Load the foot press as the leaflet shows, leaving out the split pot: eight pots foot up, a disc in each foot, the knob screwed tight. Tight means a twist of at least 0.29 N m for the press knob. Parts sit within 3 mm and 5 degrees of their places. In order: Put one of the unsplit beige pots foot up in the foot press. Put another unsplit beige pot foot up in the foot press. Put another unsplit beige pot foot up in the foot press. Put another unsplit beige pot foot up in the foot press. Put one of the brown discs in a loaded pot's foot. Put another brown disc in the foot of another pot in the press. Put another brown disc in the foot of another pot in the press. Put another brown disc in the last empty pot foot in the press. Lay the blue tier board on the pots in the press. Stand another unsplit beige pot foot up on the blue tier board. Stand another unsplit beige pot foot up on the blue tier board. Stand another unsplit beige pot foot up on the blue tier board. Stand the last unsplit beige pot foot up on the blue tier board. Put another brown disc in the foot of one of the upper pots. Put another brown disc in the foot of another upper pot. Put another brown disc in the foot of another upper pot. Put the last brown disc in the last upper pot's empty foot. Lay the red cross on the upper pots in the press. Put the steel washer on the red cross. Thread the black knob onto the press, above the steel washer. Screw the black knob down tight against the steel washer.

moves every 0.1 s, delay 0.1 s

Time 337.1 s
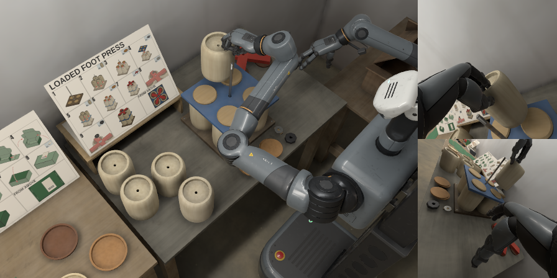C558 R605800527482598497403482487096t517487622i529607623m506607624r487540566e709766484 L522757506461589523576546453014t517469623i525440625m506439624r486458557e522759406

L521516504
L514511501
L507505500
L503501500
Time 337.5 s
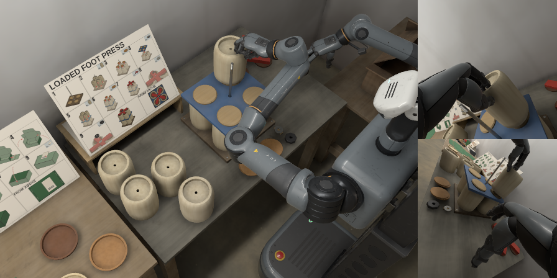C558 R605800527482598497403482487096t517487622i529607623m506607624r487540566e709766484 L532765509460589524575546453014t517469623i525440624m506439625r486457556e526762410

hold
hold
L500499499
hold
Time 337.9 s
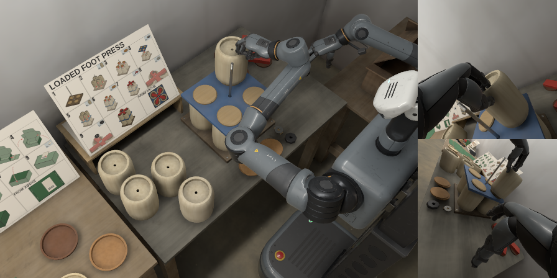C558 R605800527482598497403482487096t517487622i529607623m506607624r487540566e709766484 L533766509460589524575546453014t517469623i525440624m506439625r486457556e526762411

hold
L501502499501500501500
L501506498
L500508498
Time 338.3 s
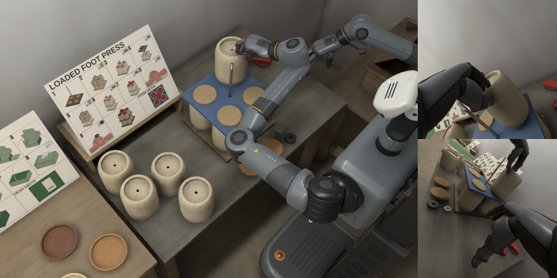C558 R605800527482598497403482487096t517487622i529607623m506607624r487540566e709766484 L533766509460589524575546453014t517469623i525440624m506439625r486457556e526763410

L500506499
L501505500
L501505500
L500503499500500501500
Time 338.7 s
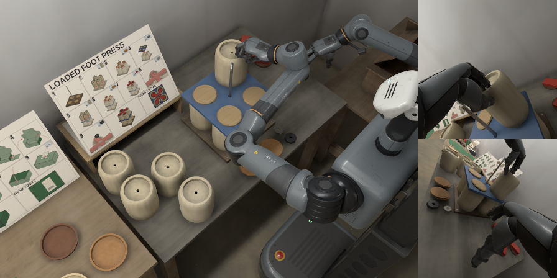C558 R605800527482598497403482487096t517487622i529607623m506607624r487540566e709766484 L533770509460588524575547453014t517469623i525440624m506439625r486457556e526765410

L500502499t502486496i499507497m500507497
Lt501495499i500503499m500502499
Lt500501500i500499500m500499500
Lt500502500m500499500
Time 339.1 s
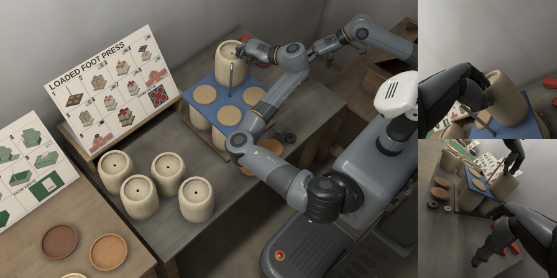C558 R605800527482598497403482487096t517487622i529607623m506607624r487540566e709766483 L533770508459588524575547453016t517469623i525438625m506437625r486457556e526765410

Lt500502500i500499500m500499500
Lt500502500i500499500m500499500
Lt500502500i500499500m500499500
Lm500499500
hold
Lt500499500m500499500
hold
L499498500
L500492500
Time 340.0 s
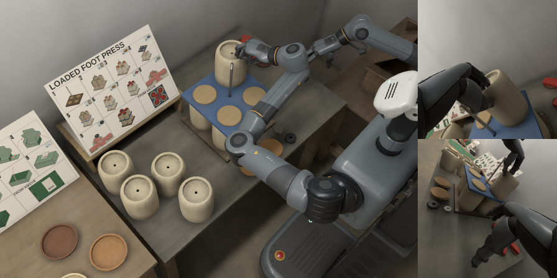C558 R605800527482598497403482487096t517487622i529607623m506607624r487540566e709766484 L533771508459588524575547453020t517472623i525436625m506435625r486457556e526765410

L500484500e499490502
L499477499e498487502
L496472498t500502500i500496500m500497500r500502504e497486501
L490470495t500504501i501494500m500496500r500503506
